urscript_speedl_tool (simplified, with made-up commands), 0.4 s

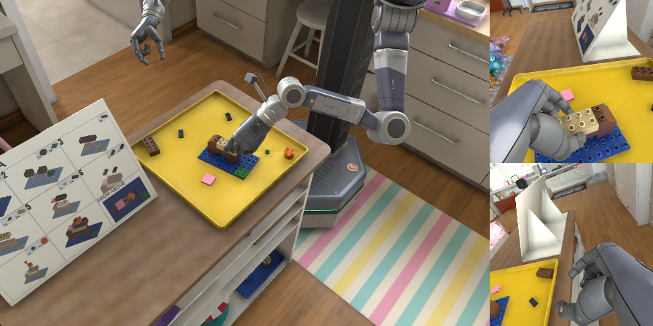R -263 751 1047, 44 57 -69, -84 0 -54, 23, tips 15 20 125, 15 73 125, 7 44 74, -10 41 66, -22 39 59. L -20 852 781, -44 86 25, 51 1 86, 14, tips 17 -28 124, 15 -67 125, 6 -45 63, -10 -43 56, -22 -42 51. Base. Camera 916, 2 77 64, 100 -3 0

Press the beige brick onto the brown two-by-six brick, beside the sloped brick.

right: speedl(in_tool([0.000, 0.001, 0.001, 0.00, 0.00, 0.00]), a=5)
right: rq_move(193)
right: set_thumb([0.000, 0.000, 0.000])
right: set_index([0.000, 0.000, 0.000])
right: set_middle([0.000, 0.000, 0.000])
right: set_ring([0.000, 0.000, 0.000])
right: set_little([0.000, 0.000, 0.000])
left: speedl(in_tool([0.002, 0.000, -0.004, 0.00, 0.00, 0.00]), a=5)
left: rq_move(205)
left: set_thumb([-0.004, 0.078, 0.026])
left: set_index([-0.014, -0.074, 0.024])
left: set_middle([0.000, 0.000, 0.000])
left: set_ring([0.000, 0.000, 0.000])
left: set_little([0.000, 0.000, 0.000])
set_base([0.000, 0.000, 0.000])
